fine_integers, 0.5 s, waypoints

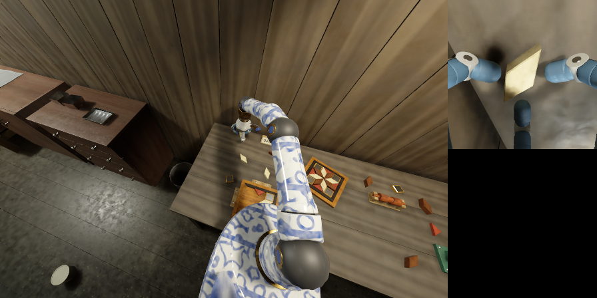R 624 276 816, 1 -1 -100, -75 67 -1, 44, tips 0 -30 132, 26 15 133, -26 15 133. Base. Camera 7 175 1583, 52 19 -83, 34 -94 0
62357,27611,81579,-12827,28631,-141,4417,0,-3020,13216,2612,1516,13251,-2587,1491,13267,0,0,0

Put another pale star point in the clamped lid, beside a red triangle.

62357,27611,81379,-12821,28615,-151,2465,0,-2020,13216,1589,904,13249,-1545,880,13265,7,1,0
